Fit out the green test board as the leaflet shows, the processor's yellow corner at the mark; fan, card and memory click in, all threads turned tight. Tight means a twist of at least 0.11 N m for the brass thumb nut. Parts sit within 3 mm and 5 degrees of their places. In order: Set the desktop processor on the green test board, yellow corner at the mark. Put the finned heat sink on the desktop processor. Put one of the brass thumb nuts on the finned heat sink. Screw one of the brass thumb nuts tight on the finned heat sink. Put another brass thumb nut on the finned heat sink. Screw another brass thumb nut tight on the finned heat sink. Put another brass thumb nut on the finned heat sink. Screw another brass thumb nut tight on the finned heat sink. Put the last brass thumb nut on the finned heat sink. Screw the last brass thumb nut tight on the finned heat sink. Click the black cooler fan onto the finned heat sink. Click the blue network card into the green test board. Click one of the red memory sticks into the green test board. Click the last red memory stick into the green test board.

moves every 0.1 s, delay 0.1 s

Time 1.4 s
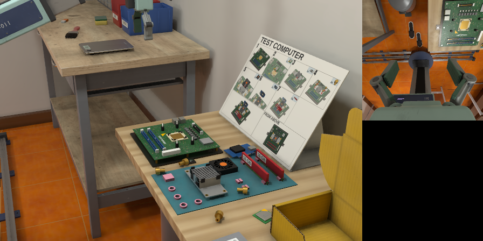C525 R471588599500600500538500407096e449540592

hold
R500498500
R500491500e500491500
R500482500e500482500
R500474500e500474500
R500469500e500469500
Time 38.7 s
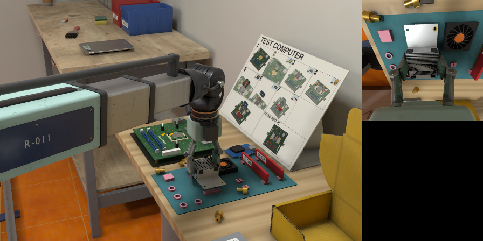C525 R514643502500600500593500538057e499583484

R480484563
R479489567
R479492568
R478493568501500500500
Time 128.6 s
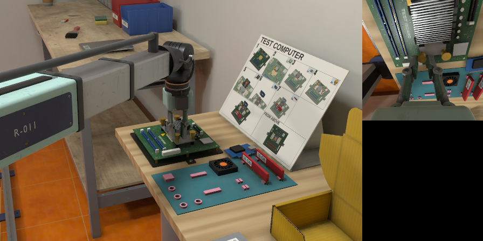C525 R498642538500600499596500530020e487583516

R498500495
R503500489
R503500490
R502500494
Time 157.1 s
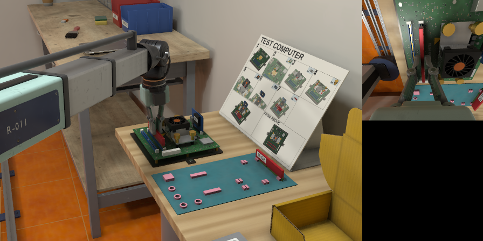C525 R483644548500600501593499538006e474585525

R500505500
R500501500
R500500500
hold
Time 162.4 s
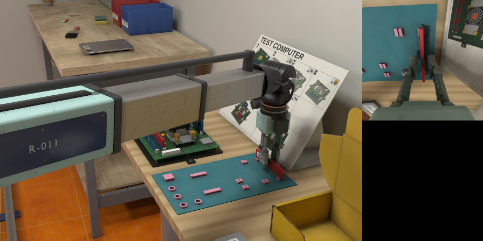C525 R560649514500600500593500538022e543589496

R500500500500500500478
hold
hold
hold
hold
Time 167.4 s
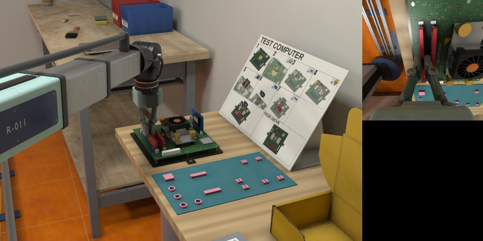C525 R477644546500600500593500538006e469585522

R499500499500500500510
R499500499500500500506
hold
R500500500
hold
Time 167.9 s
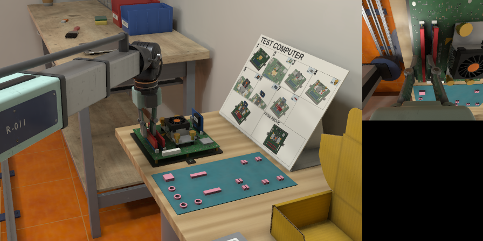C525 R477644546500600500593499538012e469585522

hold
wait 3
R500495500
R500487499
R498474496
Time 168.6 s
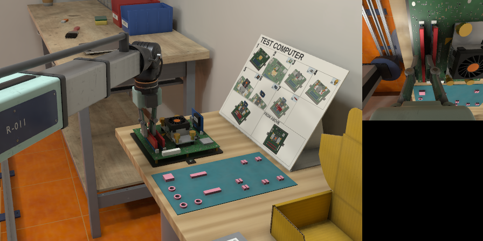C525 R477644546500600500593500538012e469584522

R497461491500500501540
R494449485500500501540
R492442480500500500540
R491442477500500500540
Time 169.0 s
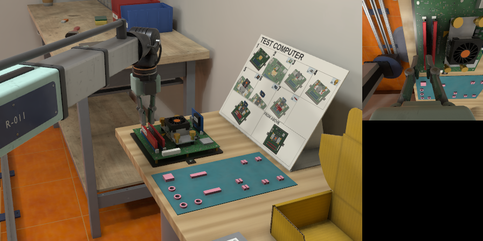C525 R476632543500600500593500538012e468574520

R491447478500500500540
R493460483499500500540
R495474489499500500530
R498487495
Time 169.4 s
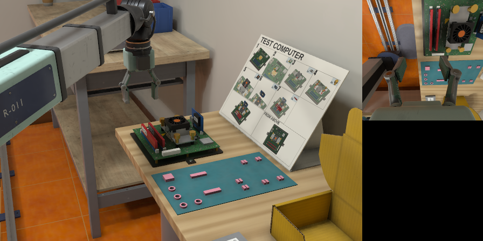C525 R473612536500600501593500538076e465557512

hold
hold
hold
hold
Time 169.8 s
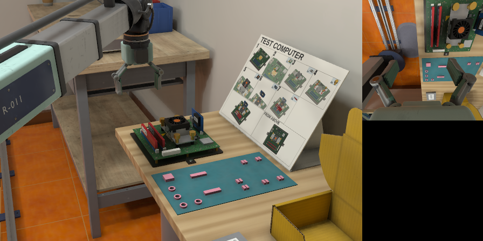C525 R473609534500600500593500538096e465554511

hold
hold
hold
hold
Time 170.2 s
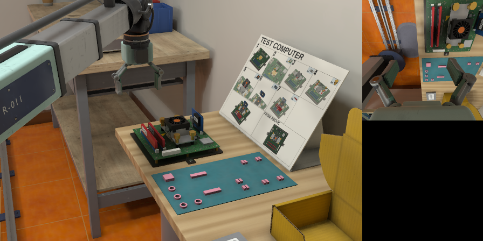C525 R473609534500600500593500538096e465554511

hold
hold
hold
hold
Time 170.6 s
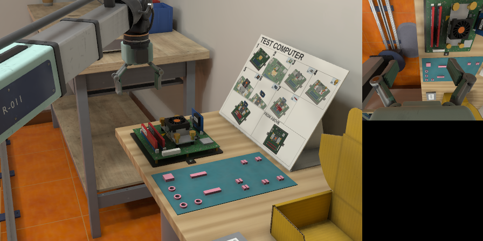C525 R473609535500600500593500538096e465554511

done
